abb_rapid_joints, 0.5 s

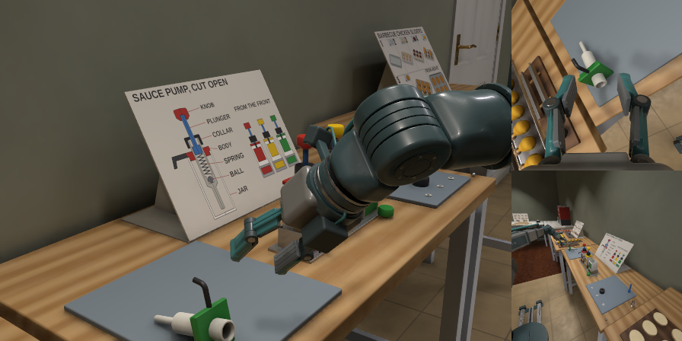R joints -55 90 87 87 -39 -67 -75, 569 518 142, 69 -1 -72, -48 -76 -45, 50. Torso joints 639. Base. Camera 225 993 425, 57 -77 -29, -80 -59 -1
MoveAbsJ [-55.2,89.7,86.6,86.6,-38.7,-67.0,-75.4], vmax, fine, tool0;
g_MoveTo 50.1;
Set_torso [639.4];
Set_base [0.0,0.0,0.0];

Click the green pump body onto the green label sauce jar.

MoveAbsJ [-58.2,81.2,97.5,97.5,-50.3,-60.3,-103.0], vmax, fine, tool0;
